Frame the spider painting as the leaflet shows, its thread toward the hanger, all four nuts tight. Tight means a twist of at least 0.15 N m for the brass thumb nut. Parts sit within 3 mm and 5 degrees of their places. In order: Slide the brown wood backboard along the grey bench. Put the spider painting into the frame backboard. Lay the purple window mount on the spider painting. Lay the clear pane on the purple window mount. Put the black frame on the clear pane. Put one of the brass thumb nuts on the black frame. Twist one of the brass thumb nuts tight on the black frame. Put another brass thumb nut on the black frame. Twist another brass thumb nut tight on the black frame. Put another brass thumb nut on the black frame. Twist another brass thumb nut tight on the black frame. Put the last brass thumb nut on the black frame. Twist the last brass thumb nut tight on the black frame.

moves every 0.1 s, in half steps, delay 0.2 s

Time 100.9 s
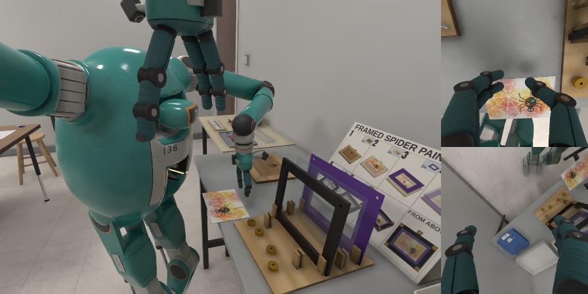C522 R490519325500600500543499590126t500425646i512574647m488574647e430496297 L522614438507600505512504401032t500524644i512476646m488475646e543542504

Lt500498500i500502500m500502500
Lt500501500 B499500500
Lt500501500m500501500 B494499503
B484497508
B472494514
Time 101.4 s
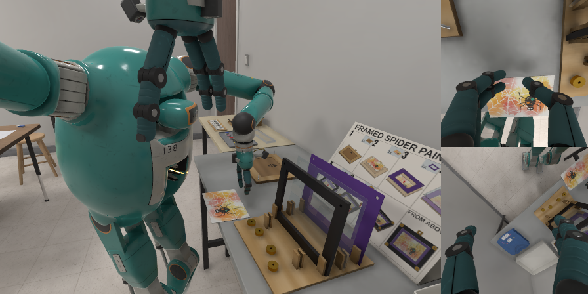C522 R490519325500600500543499590126t500425646i512574647m488574647e429496297 L522613438506600505512504401028t500523645i512478646m488478646e542542504

B462492518
B452491523
B445489527
B440488530
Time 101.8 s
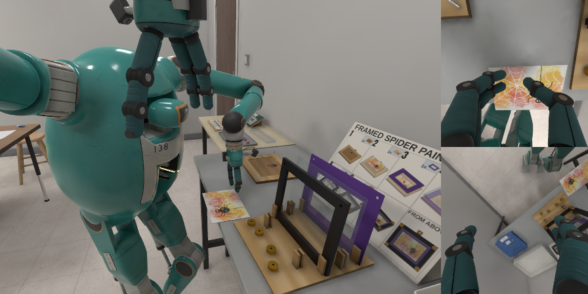C522 R481519331500600501539500592126t500425646i512574647m488574647e421496301 L508613445506600505517504401028t500523645i512478646m488478646e523542513

B436487531
B435486531
B436486531
B439487530
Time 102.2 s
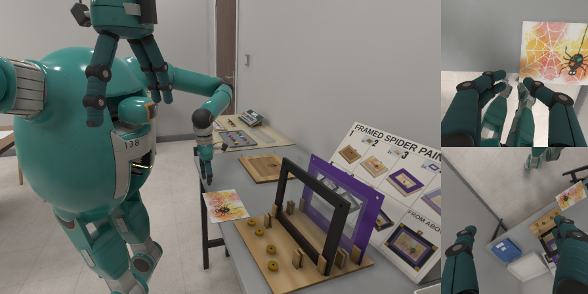C522 R463519342500600500530500595126t500425646i512574647m488574647e406496306 L480614458506600506525504403028t500523645i512478646m488478646e488542527

B445488528
B451490525
B460492520
B469494515
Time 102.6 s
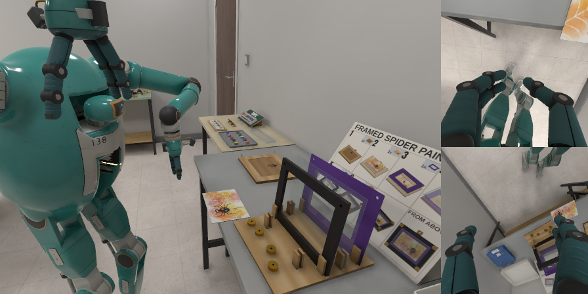C522 R445519350500600500522500598126t500425646i512574647m488574647e392496309 L451613467506600506534504406028t500523645i512478646m488478646e455542536

B480496510
B491499504
hold
hold
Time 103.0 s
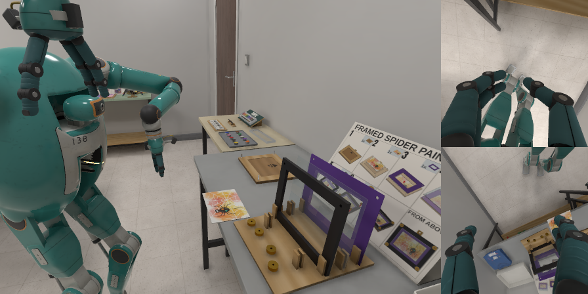C522 R436519353500600500518499598126t500425646i512574647m488574647e387496310 L438613471505600506538504407028t500523645i512478646m488478646e442542539

hold
hold
hold
hold
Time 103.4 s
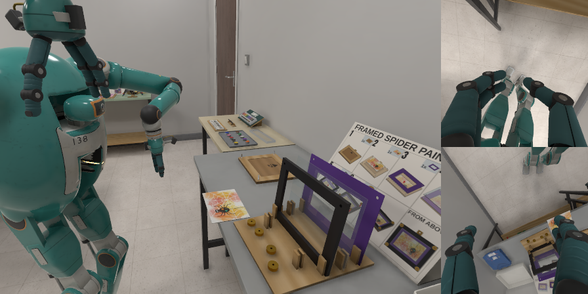C522 R437519353500600500518500598126t500425646i512574647m488574647e387496310 L439614471505600506538504407028t500523645i512478646m488478646e442542539

hold
hold
hold
L505502492502508496500
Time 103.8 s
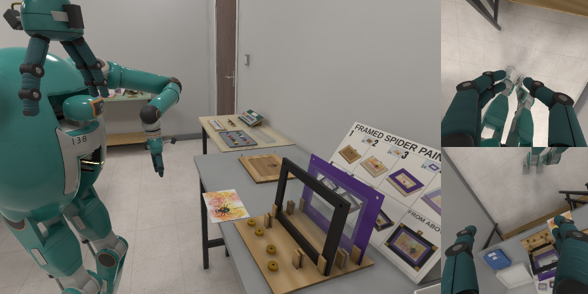C522 R437519353500600501518499598126t500425646i512574647m488574647e387496310 L439614471505600506538504407028t500523645i512478646m488478646e442542539

L512504481505520490500
L521508466510536482500
L529512452515550475500
L538514439522562470500
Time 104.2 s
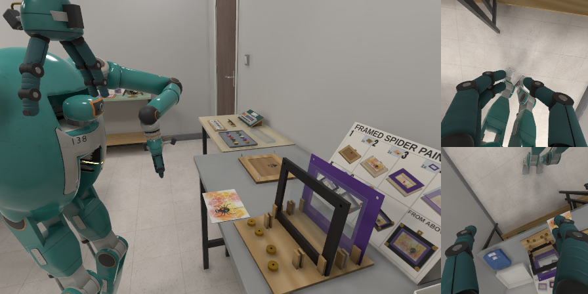C522 R437519353500600500518500598126t500425646i512574647m488574647e387496310 L441614468511599508528505404028t500523645i512478646m488478646e445543533

L544516434528568469500
L545516431534570468500
L543518432537568468500
L543518432542564470500
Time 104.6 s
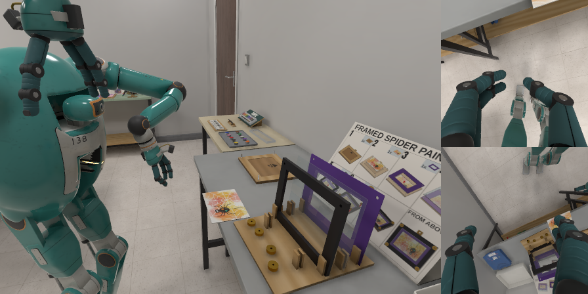C522 R437519353500600500518500598126t500425646i512574647m488574647e387496310 L450617455536592515485521404028t500523645i512478646m488478646e452544511

L543518432548560471500e504474364
L543518432553558472500e493466354
L545518435556554473500
L544520438554548474500
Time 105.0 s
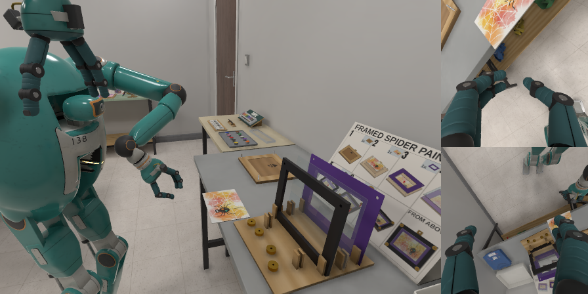C522 R437519353500600500518500598126t500425646i512574647m488574647e387496310 L460621440563575520453557433028t500523645i512478646m488478646e453540482

L544516445551540476500
L544514461541528482500
L543514478527518491500
L539514495514510496500
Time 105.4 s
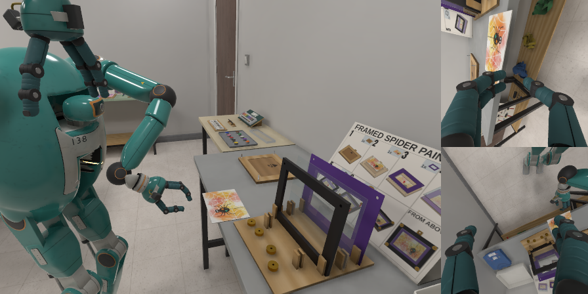C522 R437519353500600500518500598126t500425646i512574647m488574647e387496310 L471624428582553522451584479028t500523645i512478646m488478646e446542462

L534512503
L525508506
L515504505
hold
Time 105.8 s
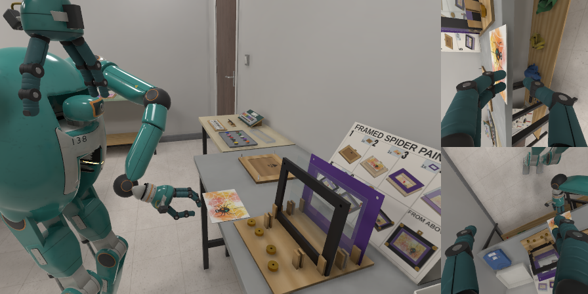C522 R437519353500600500518500598126t500425646i512574647m488574647e387496310 L479626427585548522453587490028t500523645i512478646m488478646e445543461

hold
hold
L505500501t500499500i500501500m500501500
L511500503499500498500t500496499i500504499m500504499
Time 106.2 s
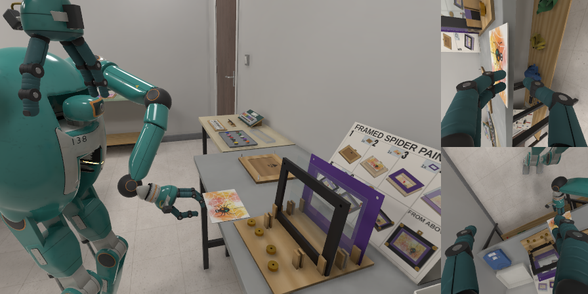C522 R437519353500600501518499598126t500425646i512574647m488574647e387496310 L480627427585549522452587490028t500523645i512478646m488478646e445543461

L520500506497500499500t500499500i500501500m500501500
L526500508497498499500t500496499i500504499m500504499
L530500507t500500501i500500501m500501500
L527502507497500499500t500496499i500503499m500503499
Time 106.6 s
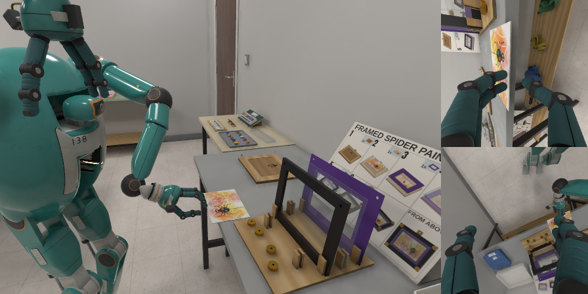C522 R437519353500600501518499598126t500425646i512574647m488574647e387496310 L484626428585548522453587488024t500521645i512480646m488480646e446542463

L523500507t500501501i500499501m500499501
L516500504
L508500502
hold
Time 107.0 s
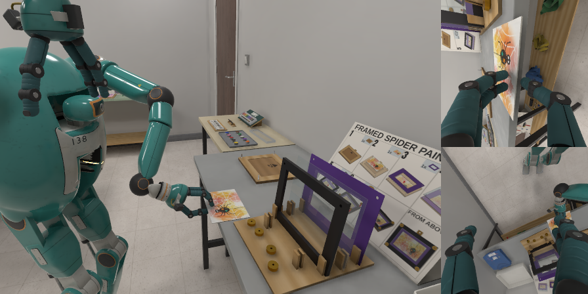C522 R437519353500600500518499598126t500425646i512574647m488574647e387496310 L489627430585548521453587487022t500520645i512481647m488481646e447542464

hold
Lt500496500i500505500m500505500
Lt500495500i500506500
Lt500495500i500506500m500506500
Lt500495500i500506500m500506500
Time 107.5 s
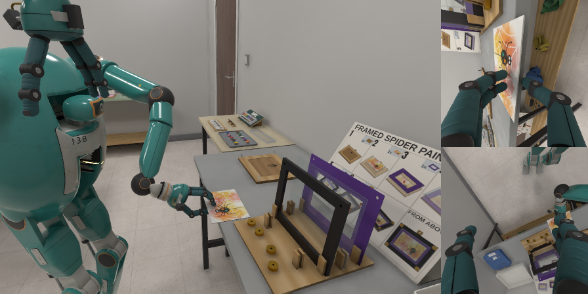C522 R437519353500600501518499598126t500425646i512574647m488574647e387496310 L489627430585548521453588487020t500519646i512482647m488482647e447542465

Lt500495500i500506500m500506500
Lt500495500i500506500m500506500
Lt500495500i500506500m500506500
Lt500495500i500501499m500501499
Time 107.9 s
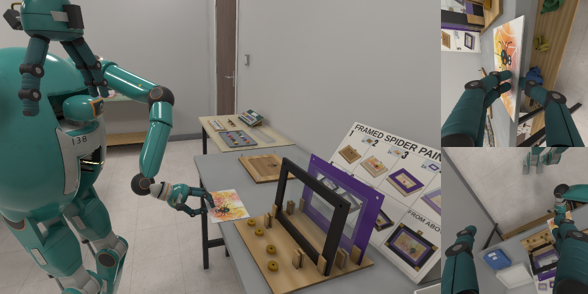C522 R437519353500600501518499598126t500425646i512574647m488574647e387496310 L489627430585548521453588487007t500513646i512489647m488489647e447542465

Lt500498499i500503498m500503498
Lt500495497i500506497m500506497
L500500500t500492495i500510496m500509496
Lt500490495i500510496m500510496
Lm500509497
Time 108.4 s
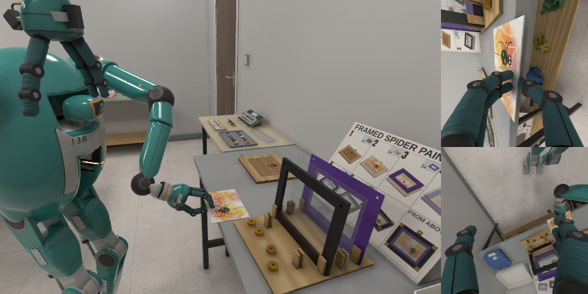C522 R437519353500600501518499598126t500425646i512574647m488574647e387496310 L489627430585548521453588487002t500510645i512491647m488491646e447542465

Li500508497
L500494500m500508497
L503486501
L507472500499500503500
L511460503499500505500
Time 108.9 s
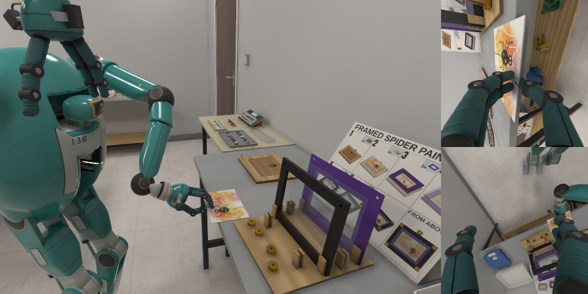C522 R437519353500600501518499598126t500425646i512574647m488574647e387496310 L489626430585548521453588487000t500509645i512492646m488492646e447541465

L516448504498500508500
L522442505498500513500
L527438509498500515500
L529434513496498516500
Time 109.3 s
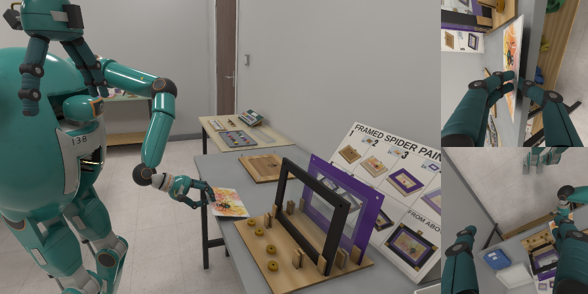C522 R437519353500600501518499598126t500425646i512574647m488574647e387496310 L492617430583552520449585486000t500508644i512493646m488492646e451530469

L529428520495498519500
L528424527496500521500
L531426535495500519500
L533432543494500518500t500494498i500508497m500508497
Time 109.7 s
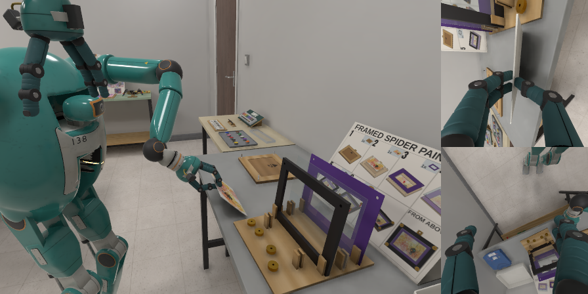C522 R437519353500600501518499598126t500425646i512574647m488574647e387496310 L498602434575564519439577483000t500507644i512493646m488492646e455514480

L540444555497500514500
L549460566497500511500
L560476576498500508500
L566486582499500505500
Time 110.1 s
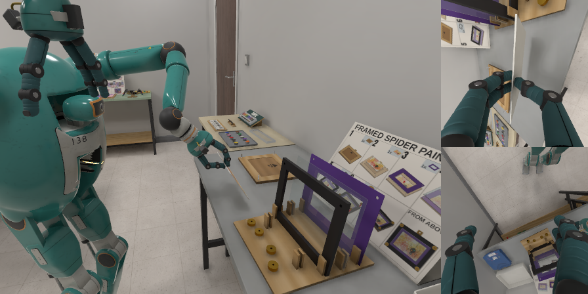C522 R437519353500600501518499598126t500425646i512574647m488574647e387496310 L505589444567573517430569481000t500507644i512493647m488493646e456503496

L568490585500500504500
L568490585499500503500
L566490586499500503500
L565492584499500505500
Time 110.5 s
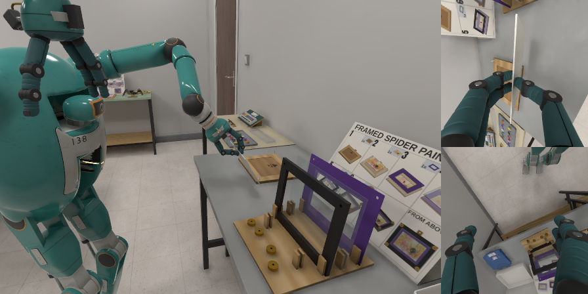C522 R437519353500600501518499598126t500425646i512574647m488574647e387496310 L519586462563576516427565481000t500507644i512493647m488493646e454502510

L568490585
L567490583499500503500
L565490584499502503500
L566488582498502504500
